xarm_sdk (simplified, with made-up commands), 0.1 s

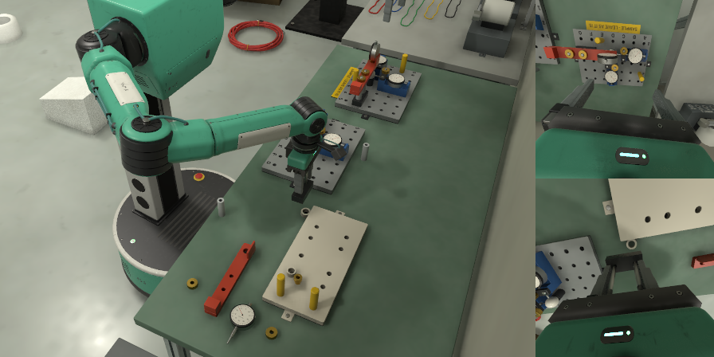R 601 -146 96, 0 0 -100, 12 -99 0, 48. L 551 502 273, 0 0 -100, 0 100 0, 110. Base. Camera 1019 -975 1028, -38 60 -71, 85 53 0
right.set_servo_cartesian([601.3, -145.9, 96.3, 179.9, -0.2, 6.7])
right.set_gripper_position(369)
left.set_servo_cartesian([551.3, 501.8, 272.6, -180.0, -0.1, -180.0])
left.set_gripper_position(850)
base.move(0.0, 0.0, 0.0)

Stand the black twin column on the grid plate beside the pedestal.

right.set_servo_cartesian([565.8, -107.7, 97.5, 180.0, 0.0, 6.7])
right.set_gripper_position(278)
left.set_servo_cartesian([551.2, 502.1, 272.4, -180.0, -0.1, -179.9])
base.move(0.2, 0.1, 0.0)
